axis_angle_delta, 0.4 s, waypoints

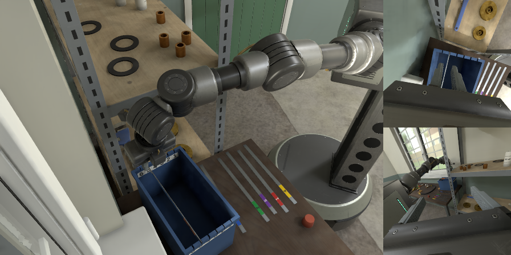R 370 -96 1169, 13 99 -7, 99 -13 2, 110. L 540 749 982, 21 -14 -97, -56 -83 0, 20. Camera 250 1138 1620, 27 -62 -73, -93 -37 -3

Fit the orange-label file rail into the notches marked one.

right position: 0.0 0.0 0.0
left position: 0.1 -0.1 -5.3; rotation: -0.01 0.07 -1.00 0.4
